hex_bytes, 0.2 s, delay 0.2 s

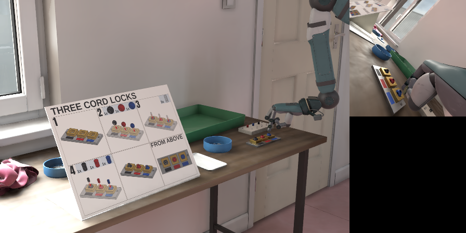R 359 520 1715, -49 87 11, -85 -50 18, 0, tips 21 44 80, 17 48 125, 6 44 75. Base. Camera 563, 0 27 96, 100 0 0

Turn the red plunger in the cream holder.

7848897FA92A7DF83AFFF800800800800800800800800800800800800
